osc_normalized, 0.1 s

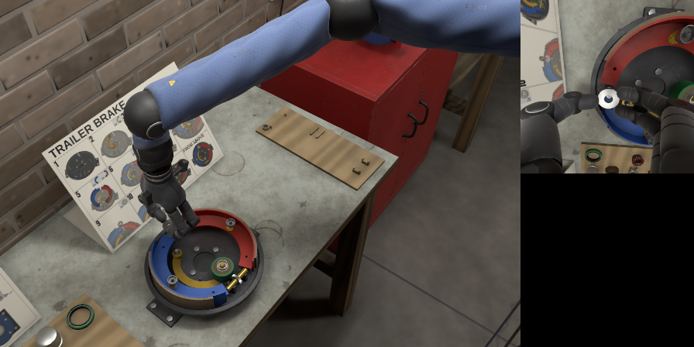R 965 -28 96, 1 1 -100, -93 35 0, 25, tips 0 -24 158, 15 23 159, -15 23 160. Base. Camera 519 645 1140, 21 -63 -74, -95 -30 -1

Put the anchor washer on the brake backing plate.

[-0.004, 0.004, -0.010, 0.000, 0.000, 0.000, 0.87, 0.000, 0.000, 0.000, 0.000, 0.000, 0.000, 0.000, 0.000, 0.000, 0.000, 0.000, 0.000]
